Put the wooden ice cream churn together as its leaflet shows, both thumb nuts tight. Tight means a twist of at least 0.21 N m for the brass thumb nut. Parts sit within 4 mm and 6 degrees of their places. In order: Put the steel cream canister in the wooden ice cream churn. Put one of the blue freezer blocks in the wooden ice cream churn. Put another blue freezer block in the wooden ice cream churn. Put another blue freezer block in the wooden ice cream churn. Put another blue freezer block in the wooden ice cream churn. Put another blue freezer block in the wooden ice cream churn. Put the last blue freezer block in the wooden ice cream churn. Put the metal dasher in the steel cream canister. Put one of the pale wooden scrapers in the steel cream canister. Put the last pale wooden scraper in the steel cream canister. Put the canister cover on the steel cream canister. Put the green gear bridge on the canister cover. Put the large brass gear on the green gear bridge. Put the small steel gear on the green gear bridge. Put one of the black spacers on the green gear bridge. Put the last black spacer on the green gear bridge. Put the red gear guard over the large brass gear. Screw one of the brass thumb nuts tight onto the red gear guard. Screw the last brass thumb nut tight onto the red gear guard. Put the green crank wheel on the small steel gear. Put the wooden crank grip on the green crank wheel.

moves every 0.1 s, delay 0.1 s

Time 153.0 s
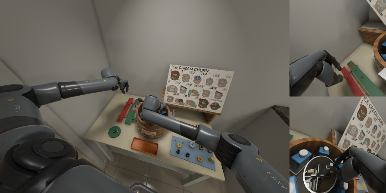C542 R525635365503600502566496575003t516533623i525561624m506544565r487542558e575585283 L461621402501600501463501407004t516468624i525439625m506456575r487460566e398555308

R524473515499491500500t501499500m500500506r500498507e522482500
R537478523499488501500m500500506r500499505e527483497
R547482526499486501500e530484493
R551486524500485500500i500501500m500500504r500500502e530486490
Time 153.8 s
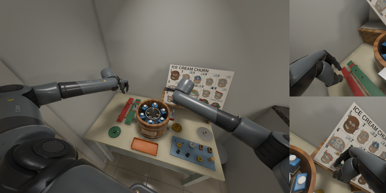C542 R563621377502600501529499596004t517532623i525561624m506544575r487540566e601573274 L461621402501600501463501407004t516468624i525439625m506456575r487460566e398555308

R543498467500486501500
R538499457499486501500
R532499454499487500500
R526500456499489500500
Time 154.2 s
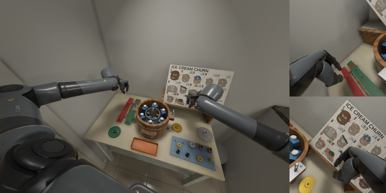C542 R580620360501600501508499600004t517532623i525561624m506544575r487540566e618570254 L461621402501600501463501407004t516468624i525439625m506456575r487460566e398555308

R519501465499492501500
R512503478499495501500
R505504489
R501503496
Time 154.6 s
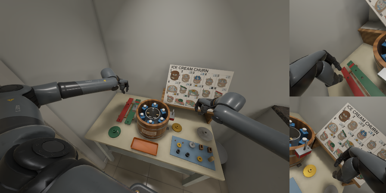C542 R586621349500600501500499600004t517532623i525561624m506544575r487540566e624568242 L461621402501600501463501407004t516468624i525439625m506456575r487460566e398555308

hold
hold
hold
Rt500498500i500502501
Rt499489502i501513503m500501511
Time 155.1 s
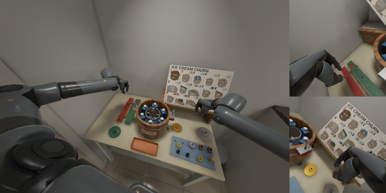C542 R586621349500600500500500600004t517532623i525561625m506544575r487540566e624568242 L461621402501600501463501407004t516468624i525439625m506456575r487460566e398555308

Rt499473502i503529502m500515534
Rt500463500i503535500m500537547
Rt501466497i503532496m500558537
Rt501477496i502519496m500545517
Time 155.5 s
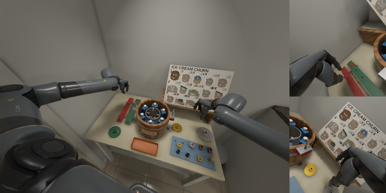C542 R586621349500600500500500600073t517498625i528598626m506576622r487540566e624568242 L461621402501600501463501407004t516468624i525439625m506456575r487460566e398555308

Rm500528502
Rm500513499
hold
R505500499500501500500t500505501i500495500m500492500e501496499
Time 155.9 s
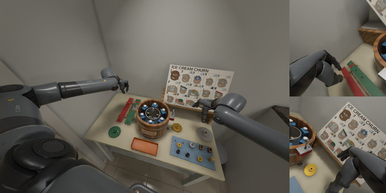C542 R586621349500600500500500600096t517487622i529604624m506606624r487540566e624568242 L461621402501600501463501407004t516468624i525439625m506456575r487460566e398555308

R514500499500503500500t500511502i499489501m500488500e502494497
R526502499500507500500t500511501i499488500m500488500
R538505498500510500500t500513501i499489500m500489500
R544513497500513500500t500512500i499490500m500488500
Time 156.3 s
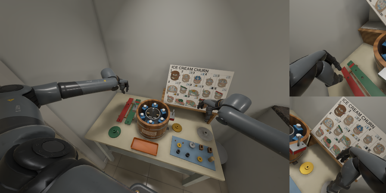C542 R597622349500600500510500600076t517499624i528591625m506593624r487540566e625566239 L461621402501600501463501407004t516468624i525439625m506456575r487460566e398556308

R546524497500515500500t499512500i499488500m500488500
R541537498500515500500t500512500i499490500m500490500
R533547498500513500500t500504500i500496500m500495500
R525554498500512499500t500503500i500497500m500496500e492525503
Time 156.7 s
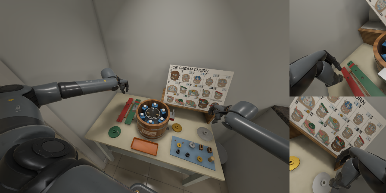C542 R615637348500600500531500595051t517512624i526579625m506580625r487540566e624573237 L461621402501600501463501407004t516468624i525439625m506456575r487460566e398556308

R517558499500511499500t500503500e489528507
R510559499500509500500t500499500i500499500m500499500e486530508
R505556499500507500500t500503500i500497500m500498500e484531508
R502546500501505499500t500502500i500500499m500501500e484526507
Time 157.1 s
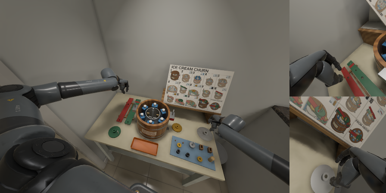C542 R620662347500600499544501590048t517513624i526578625m506578625r487540566e619585240 L461621402501600501463501407004t516468624i525439625m506456575r487460566e398555308

R500533500501503499500t500504500i500498500m500498500e488519506
R499519500t500501500i500501500m500501500e492511504
R499508499500501500500
hold
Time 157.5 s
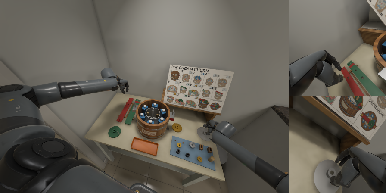C542 R620672347500600499547501588045t517516624i526577625m506578625r487540566e615591242 L461621402501600501463501407004t516468624i525439625m506456575r487460566e398556308

hold
hold
R500509499
R499518499501500499500
R499519499
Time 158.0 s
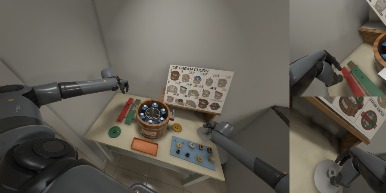C542 R620675347500600499547500588046t517516624i526578625m506578625r487540566e613593242 L461621402501600501463501407004t516468624i525439625m506456575r487460566e398556308

R500515500t500503500i500497500m500497500
R499509500t500505500i500495500m500495500
Rm500495500
Rt500505500i500495500m500495500
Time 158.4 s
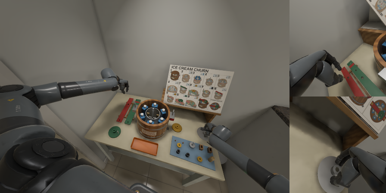C542 R620681347501600500547499588040t517519624i526574625m506575625r487540566e611595243 L461621402501600501463501407004t516468624i525439625m506456575r487460566e398556308

Rt500504500i500495500m500495500
Rt500504500i500495500m500495500
Rt500505500i500495500m500495500
Rt500505500i500495500m500495500
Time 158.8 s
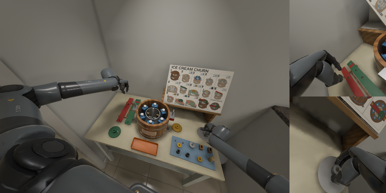C542 R620680347501600500547499588029t517523624i525569625m506569625r487540566e611595243 L461621402501600501463501407004t516468624i525439625m506456575r487460566e398556308

Rt500500499i500495500m500495500
Rt500502500i500499500m500499500
Rt501511497i500496498m500496498r500500499
Rt502521495i499493498m500494497r500500497
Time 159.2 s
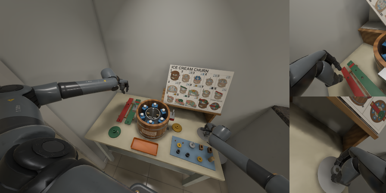C542 R620680347501600500547499588026t517524624i525566625m506566625r487540566e611595243 L461621402501600501463501407004t516468624i525439625m506456575r487460566e398556308

Rt502526492i499489497m500490496
Rt502524493r500500497
R500498500i499487496m500489496r500500497
R500492500500499500500r500500497
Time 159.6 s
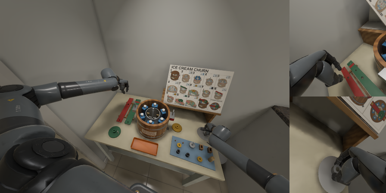C542 R620680347501600500547499588023t517527623i525566625m506566624r487540563e611595243 L461621402501600501463501407004t516468624i525439625m506456575r487460566e398556308

R500482500r500500497
R500467500500498500500
R500454499500497500500r500501497e520473492
R500444499500496500500
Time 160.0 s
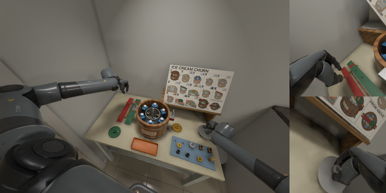C542 R620667347501600501544499590023t517527623i525566625m506566624r487540559e617588240 L461621402501600501463501407004t516468624i525439625m506456575r487460566e398556308

R500439500500495501500
R497436501499494501500r500501499
R493437502499493500500
R485440503499491500500e510467498
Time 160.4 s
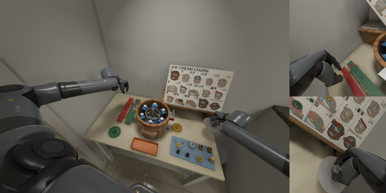C542 R619640347501600501537499593023t517527623i525566625m506566624r487542557e624574236 L461621402501600501463501407004t516468624i525439625m506456575r487460566e398555308

R477444504500488500500r500501499
R467452506500486500500
R459461508499484500500
R453470510499483500500
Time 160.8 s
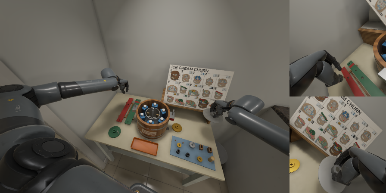C542 R605619350501600501517499599023t517527623i525566625m506566624r486543557e626564238 L461621402501600501463501407004t516468624i525439625m506456575r487460566e398555308

R449479510500482501500
R446487510500482501500
R446493511500482500500e491500525
R445497511500482500500e489501527
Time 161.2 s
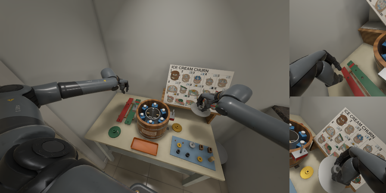C542 R582613354501600501489499599023t517527623i525566625m506566624r486543557e623564248 L461621402501600501463501407004t516468624i525439625m506456575r487460566e398556308

R445498511500482501500e487504527
R445500510500482501500e485504528
R445499510501483500500
R445499510501483500500
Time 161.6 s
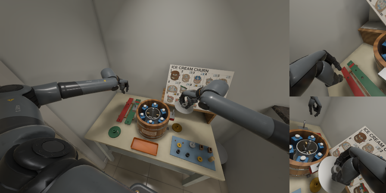C542 R557613359500600501463499593023t517527623i525566625m506566624r486543557e616565260 L461621402501600501463501407004t516468624i525439625m506456575r487460566e398555308

R445499510500482500500
R445499510500482500500
R446500511500483501500
R449503510501483501500e470499528
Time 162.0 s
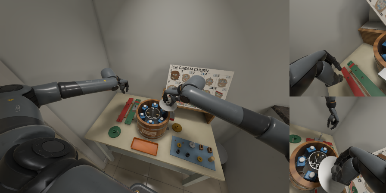C542 R533613363500600500439500579023t517527623i525566625m506566624r486543556e604567274 L461621402501600501463501407004t516468624i525439625m506456575r487460566e398555308

R453508508501483500500
R465515506501486500500
R478521504500490500500
R490521502500494501500
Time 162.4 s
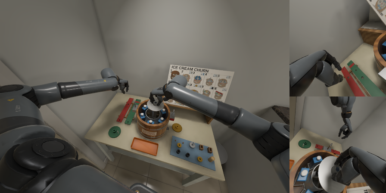C542 R517619366500600500423500564023t517527623i525566625m506566624r486543556e593568282 L462621402501600501463501407004t516468624i525439625m506456575r487460566e398556308

R497517500501497501500
R500509499
hold
hold
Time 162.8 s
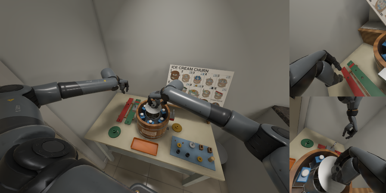C542 R516624366499600501421499562023t517527623i525566625m506566624r486543556e591571282 L461621402501600501463501407004t516468624i525439625m506456575r487460566e398556308

Rt504523493
hold
R501500500
R501501500
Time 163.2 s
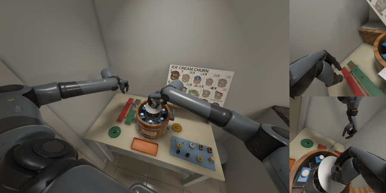C542 R516624366499600501422499562023t518526624i525566625m506566624r486543556e591571282 L461621402501600501463501407004t516468624i525439625m506456575r487460566e398556308

R500502500
R500504500
R500505500
R500505500
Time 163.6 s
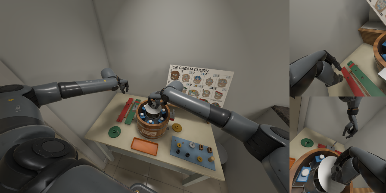C542 R516626367499600501422499562023t518526624i525566625m506566624r486543556e591572282 L461621402501600501463501407004t516468624i525439625m506456575r487460566e398556308

R501505499
R501505499
R500505500
R500505500
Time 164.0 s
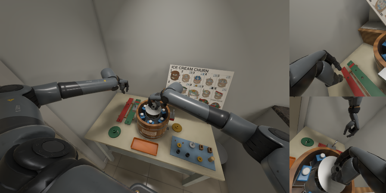C542 R516629367499600501422499562023t518526624i525566625m506566624r486543556e590573281 L461621402501600501463501407004t516468624i525439625m506456575r487460566e398556308

R500505500
R500504499
R500504499
R500505500
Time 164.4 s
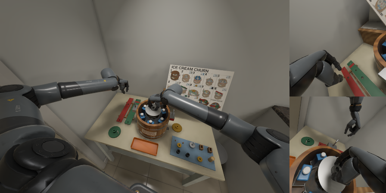C542 R516631366499600501422498562023t518526624i525566625m506566624r486543556e590574281 L461621402501600501463501407004t516468624i525439625m506456575r487460566e398556308

R499505500
R500505499
R500505499
R500505499t502523493
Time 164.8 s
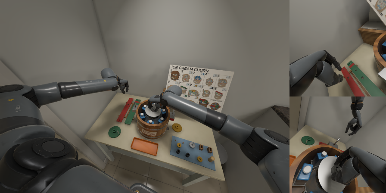C542 R516634366499600501422499562023t518526624i525566625m506566624r486543556e590575281 L461621402501600501463501407004t516468624i525439625m506456575r487460566e398556308

R500505499
R500505500
R500505500
R500505500
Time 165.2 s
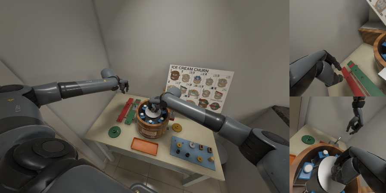C542 R516636366499600501422499562023t517526624i525566625m506566624r486543556e589577281 L461621402501600501463501407004t516468624i525439625m506456575r487460566e398556308

R500505500
R500505500
R501505499
R500505499
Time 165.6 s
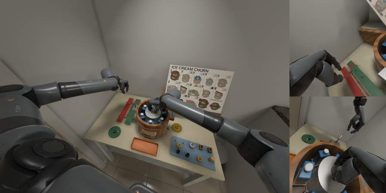C542 R516639366499600501422499562023t517526624i525566625m506566624r486543556e588578281 L461621402501600501463501407004t516468624i525439625m506456575r487460566e398556308

R500505500
R500505500499499500500
R500505499
hold
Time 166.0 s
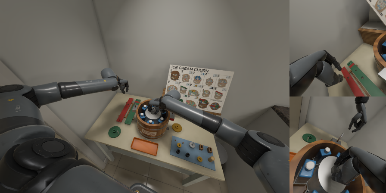C542 R516641366499600500421499561023t517526624i525566625m506566624r486543556e587579281 L461621402501600501463501407004t516468624i525439625m506456575r487460566e398556308

R500499500
hold
R500500500
hold
hold
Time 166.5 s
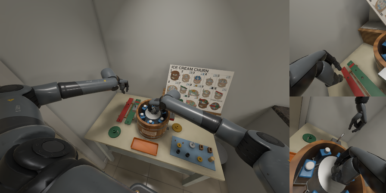C542 R516641366499600500421499561023t517526624i525566625m506566624r486543556e587579281 L461621402501600501463501407004t516468624i525439625m506456575r487460566e398556308

hold
Rt501522493
Rt501511497i500494498m500495498
Rt501500500i500501500m500500501
Rt500499500m500501500
Rt500499500i500502500m500502500
Rt500498500i500502500m500502499
Rt500497500i500503500m500503500
Rt500493500i501507500m500508500r500499504
Rt500495500m500507500r500499505
